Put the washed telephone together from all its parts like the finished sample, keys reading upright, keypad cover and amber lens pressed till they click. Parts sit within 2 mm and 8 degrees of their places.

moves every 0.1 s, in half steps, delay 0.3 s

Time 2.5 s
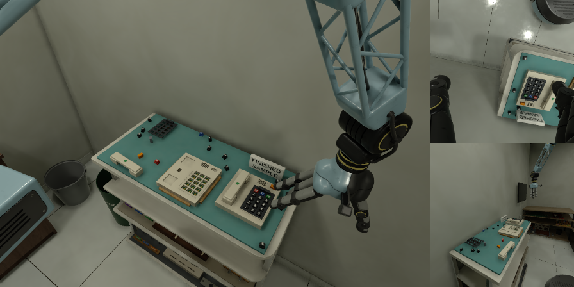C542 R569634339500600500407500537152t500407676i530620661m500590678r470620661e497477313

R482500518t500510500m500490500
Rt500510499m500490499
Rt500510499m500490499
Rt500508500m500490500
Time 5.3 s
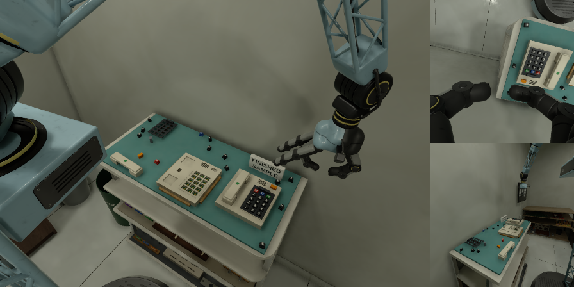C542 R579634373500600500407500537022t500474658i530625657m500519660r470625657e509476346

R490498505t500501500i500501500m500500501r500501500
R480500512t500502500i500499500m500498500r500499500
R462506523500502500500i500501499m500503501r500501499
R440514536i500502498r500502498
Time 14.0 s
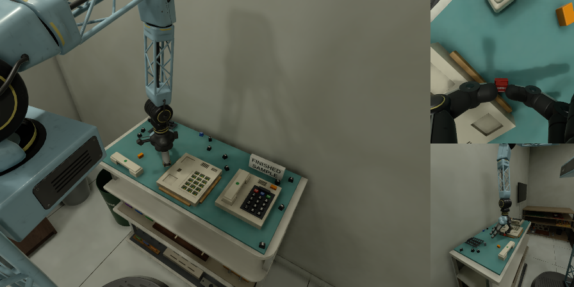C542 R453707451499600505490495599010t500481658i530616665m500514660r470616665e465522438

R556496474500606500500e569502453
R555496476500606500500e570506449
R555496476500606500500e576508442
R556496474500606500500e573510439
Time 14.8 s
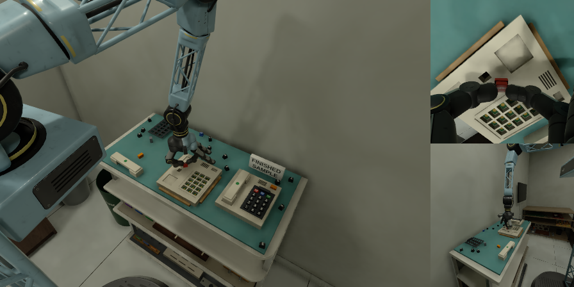C542 R476704440506600501599494510010t500481658i530615665m500514660r470615665e495523416

R523504491500544500500
R513504498500524500500
R504502498500510500500
R501500498
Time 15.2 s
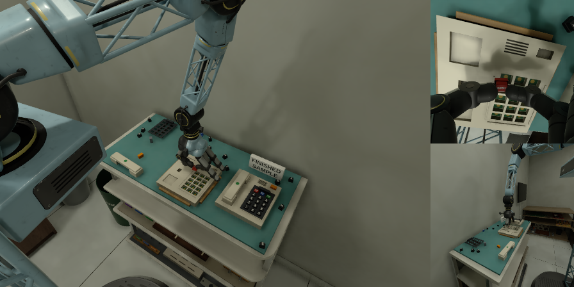C542 R485704436505600497589494454010t500481658i530615665m500514660r470615665e503525408

R500500500500500500500
R500500500
hold
hold
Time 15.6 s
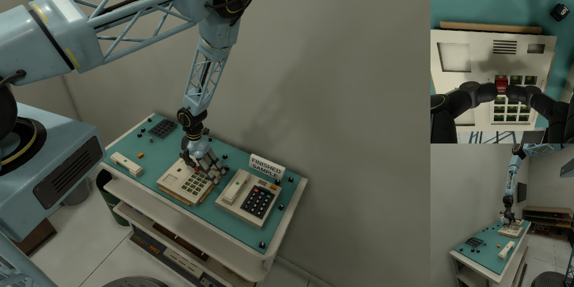C542 R486705436505600497585494447010t500481658i530615665m500514660r470615665e504525407

R498506496
R497510495
R498514496
R501512498
R500508500500502500500
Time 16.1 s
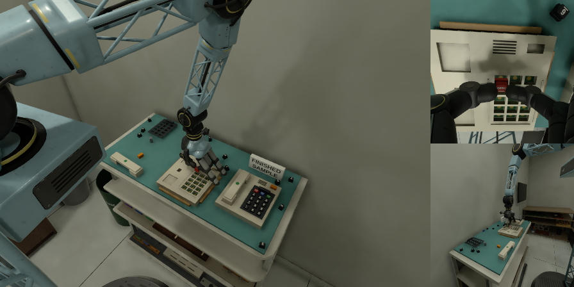C542 R486706436505600497585494447010t500481658i530615665m500514660r470615665e504526407

hold
hold
hold
R500502500
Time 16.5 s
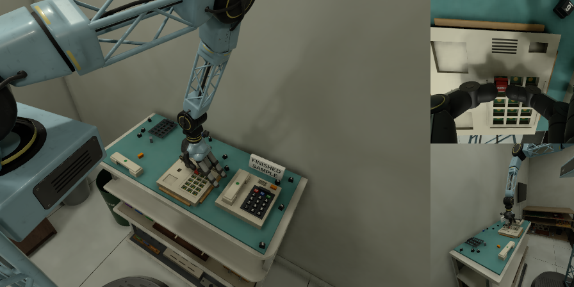C542 R486708435505600497584494447010t500481658i530615665m500514660r470615665e504528408

R498502499498498499500
R498502499
R500502500
R501504498
R501506498
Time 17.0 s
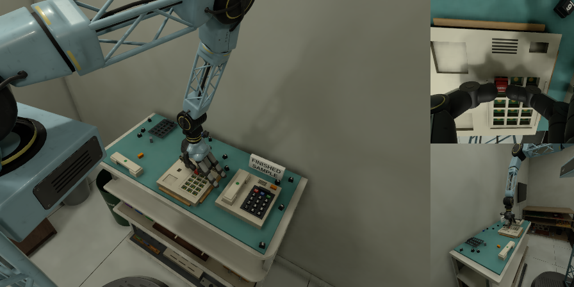C542 R486708435505600496585493447010t500481658i530615665m500514660r470615665e504528408

R500506500
R499506502
hold
hold
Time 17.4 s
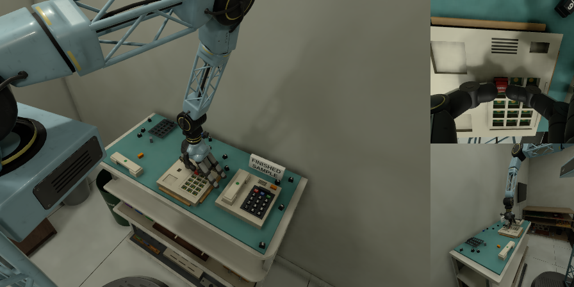C542 R486709435505600496585493447010t500481658i530615665m500514660r470615665e504529408

hold
Rt500501500i500502498m500499500r500502498
Rt500500499i500501500m500499500r500501500
Rt500499500m500501500
hold
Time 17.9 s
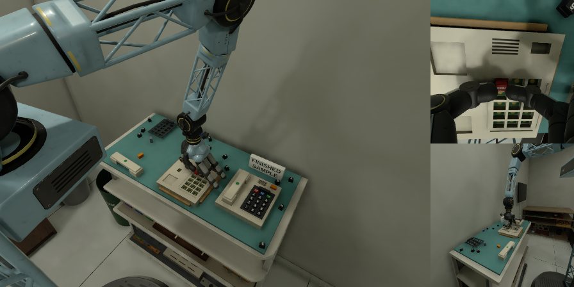C542 R486710435506600496585493447009t500481658i530615665m500514660r470615665e504530408

Rt500498500i500501500m500502500r500501500
Rt500495500i500505496m500506500r500505496
Rt500496500i500506495m500505500r500506495
Rt500498500i500506495r500506495
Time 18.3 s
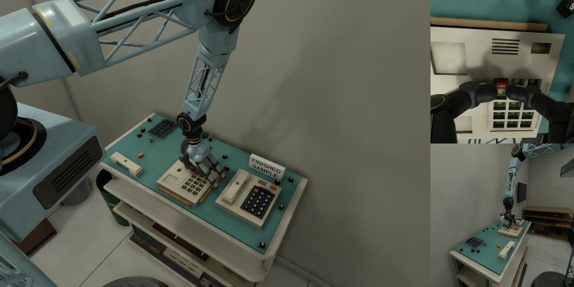C542 R486709435506600496585493447011t500481658i530615665m500515660r470615665e504530408

Ri500505496r500505496
Ri500505496r500505496
Ri500504497r500503497
R500498500r500503497
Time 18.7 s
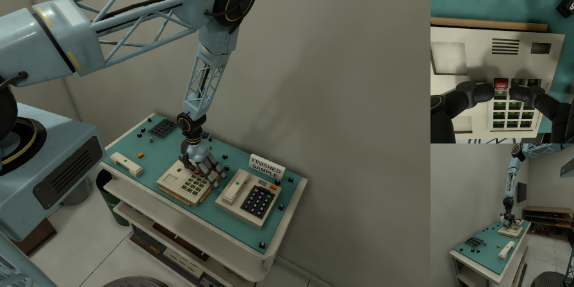C542 R486709435506600496585493447019t500477658i530620661m500520660r470620661e504530408

R506492500r500503497
R515482497501498498500r500504496
R535476496501496498500
R558472494501494498500r500505496
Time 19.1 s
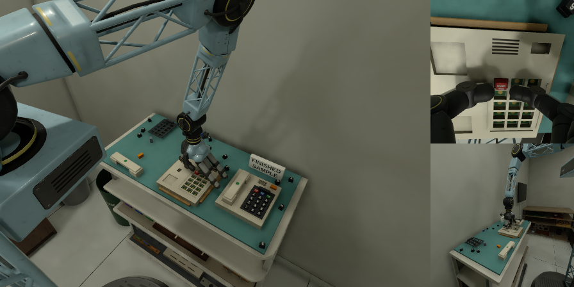C542 R486709435506600496585493447019t500477658i530624658m500520660r470621660e504529408

R583472492503494497500e517470467
R604476489504492495500r500503497e525476458
R617482487504490495500e529484454
R621486488504490495500e534496448
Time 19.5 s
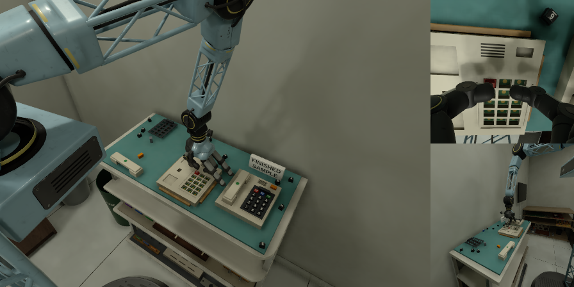C542 R495704435507600497586493450019t500477658i530624657m500520660r470623658e506523404

R622490486504490495500
R625490486504490495500
R627490487504490495500
R625490489505488494500
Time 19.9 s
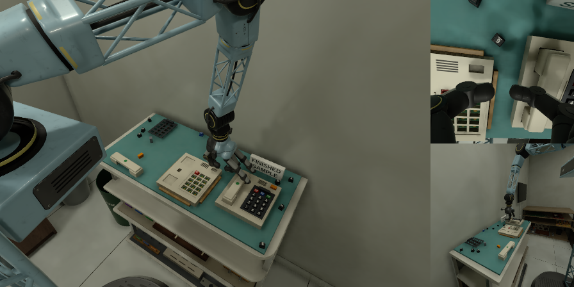C542 R519701432510600501589491456019t500477658i530624657m500520660r470625657e513522393

R624490487505488494500
R622492486507490495500
R617492487507490495500
R603496488504492495500
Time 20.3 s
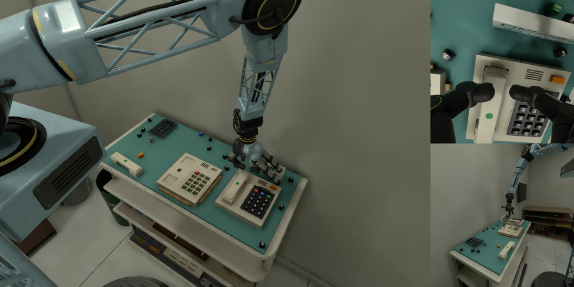C542 R545699429513599504592490463019t500477658i530624657m500520660r470625656e523527375

R577498493504494495500
R548502496503496497500
R525502498
R511502499
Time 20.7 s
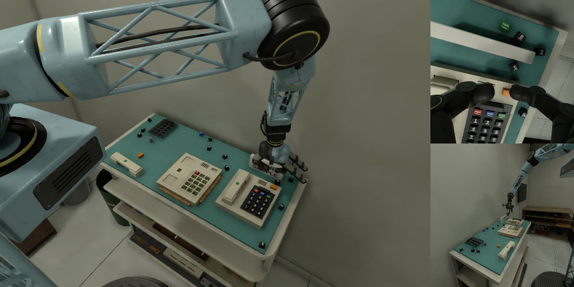C542 R568698427514599508594489468019t500477658i530624657m500520660r470625656e529535360

R504500501
hold
hold
hold
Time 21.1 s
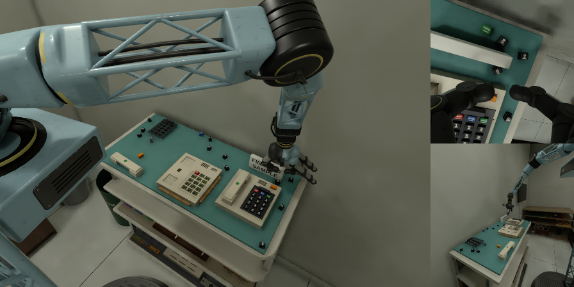C542 R573698426515599509595489470019t500477658i530624657m500520660r470625656e529538358

R499506504501498498500
R498512506
R498526506
R499540507
R499558504e497550521
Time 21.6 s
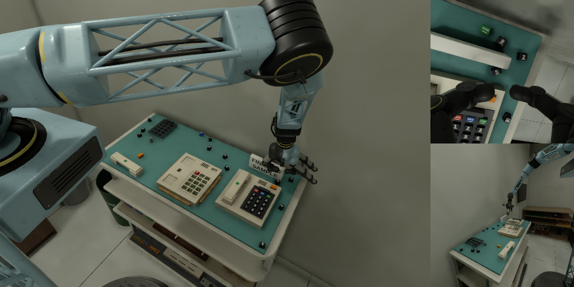C542 R573699427515598510595488470019t500477658i530624657m500520660r470625656e529538358

R502566501
R498554499
R498532499
R502514501
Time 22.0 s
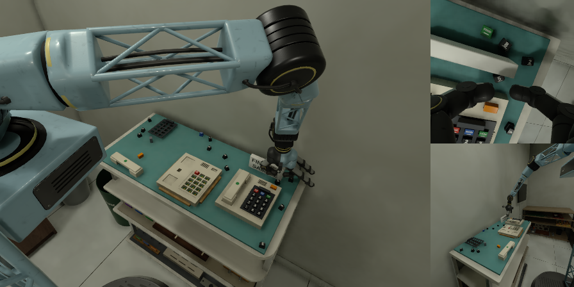C542 R573708428515598509595488471019t500477658i530624657m500520660r470625656e529548361

R499510502
hold
hold
hold
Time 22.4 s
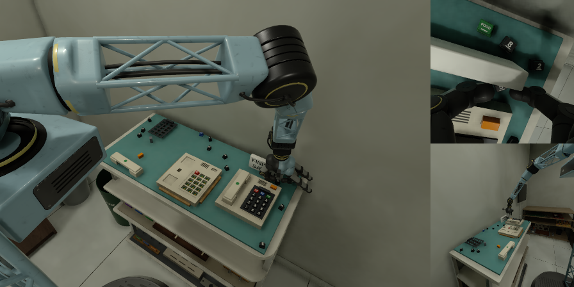C542 R573715428515598510595488471019t500477658i530624657m500520660r470625656e529553362

hold
Rt500502500m500498500
Rt500505500m500495500
Rm500495500
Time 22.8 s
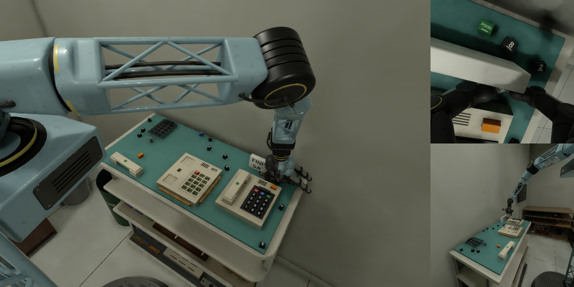C542 R573715428515598510595488471019t500478658i530624657m500520660r470625656e529553362

Rt500504500m500495500
Rt500503500m500495500
Rt500503500m500495500
Rt500500499i500499501m500498498r500498502
Ri500496504r500495504
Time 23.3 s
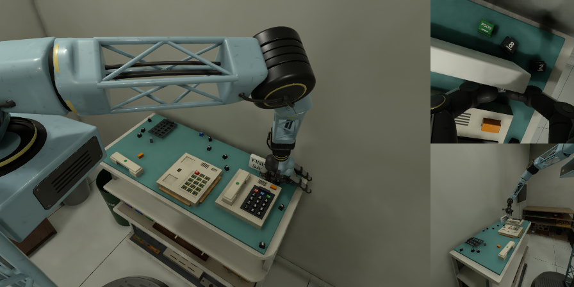C542 R573715428515598510595488471010t500482658i530624657m500515661r470625656e529553362

Ri500494505r500493506
Rr500494505
hold
Ri500497502m500498500r500497502
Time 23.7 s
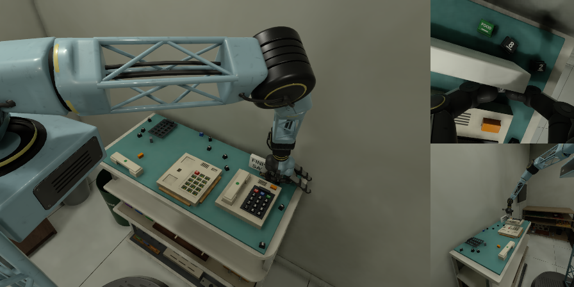C542 R573715428515598510595488471010t500481658i530621660m500514660r470621660e529553362

hold
hold
R498498499
R498494499
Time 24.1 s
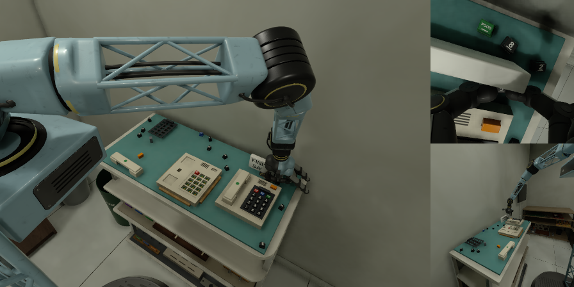C542 R573715428515598510595488471010t500481658i530617663m500514660r470616664e529553362

R493480499
R482466500
R462454499500502500500
R440446496500506500500
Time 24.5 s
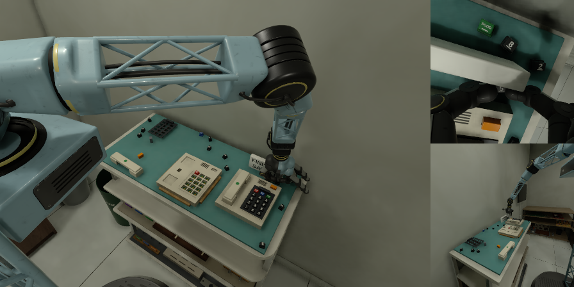C542 R572714428515598510595488471010t500481658i530616664m500514660r470616664e529551362

R417446495500508500500
R400452496499508502500e459398578
R402466495499508502500e453418586
R412478496499508502500e461442564
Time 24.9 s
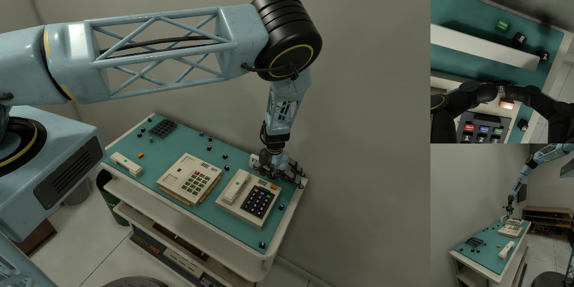C542 R561703427517598510594487467010t500481658i530616664m500514660r470616664e526533369

R416486494499508502500e486470517
R410488491499508502500e504484483
R398492490499510502500e512496471
R387496493499510502500
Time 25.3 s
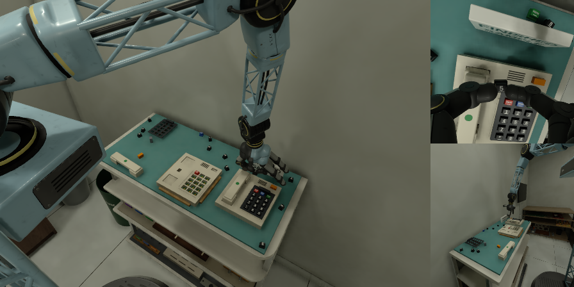C542 R542697427517598509592487462010t500481658i530616664m500514660r470616664e518520382

R380504493499512502500e503512500
R376510491499512502500e503522505
R376512491499512502500e508536499
R382516491500510503500e510546498
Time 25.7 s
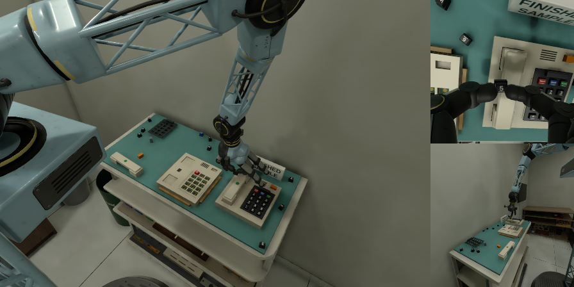C542 R520696425518598507588487455010t500481658i530616664m500514660r470616664e520520377

R392524491502510501500
R410530494500508500500
R433534495499506502500
R457532498
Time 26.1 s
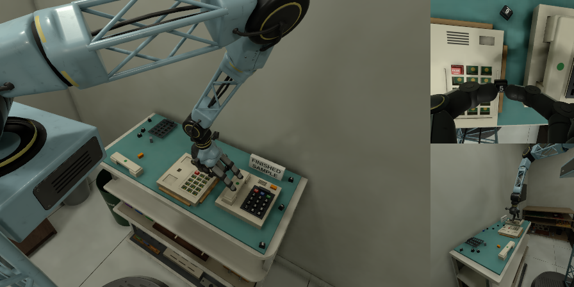C542 R495700423518598506584488448010t500481658i530616664m500514660r470616664e522530378

R479526497
R493516499
R500508500
hold
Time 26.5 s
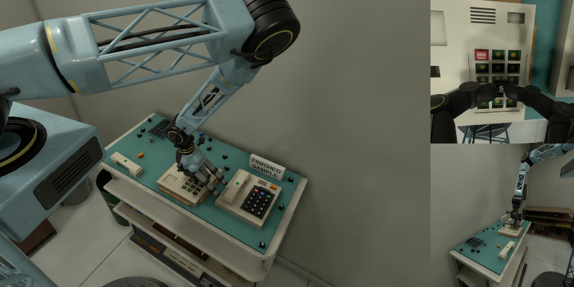C542 R485706422517598505583488446010t500481658i530616664m500514660r470616664e522539381

hold
R500500500
R500502500502500501500
R502504501502500504500
R502504501502500504500
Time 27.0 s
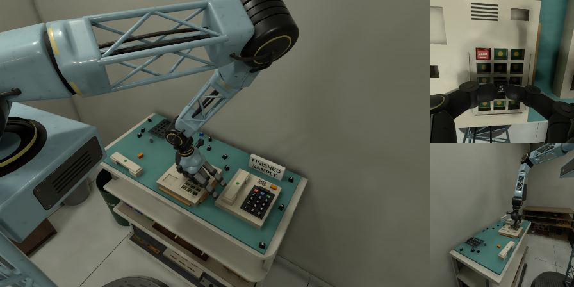C542 R485707422517598505583488446010t500481658i530616664m500514660r470616664e522540381

R502504501502498504500
R500504500
R500506500
R500506500
